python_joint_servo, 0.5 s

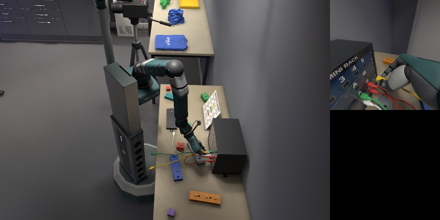R joints 87 53 119 -44 57, 124 -557 150, 53 -40 -75, -64 -77 -3, 1, tips 15 35 123, 16 57 125, 7 45 63. Torso joints 835. Base. Camera -615 -1062 1423, 44 53 -73, 78 -62 2
arm.servo_j([1.522, 0.918, 2.082, -0.766, 1.001])
arm.gripper.move(0.001)
arm.move_thumb(0.015, 0.035, 0.123)
arm.move_index(0.016, 0.057, 0.125)
arm.move_middle(0.007, 0.045, 0.063)
torso.move(0.835)
base.move(0.000, 0.000, 0.000)

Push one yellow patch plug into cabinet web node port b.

arm.servo_j([1.515, 0.946, 2.058, -0.772, 1.005])
arm.gripper.move(0.000)
arm.move_thumb(0.019, 0.063, 0.110)
arm.move_index(0.022, 0.028, 0.110)
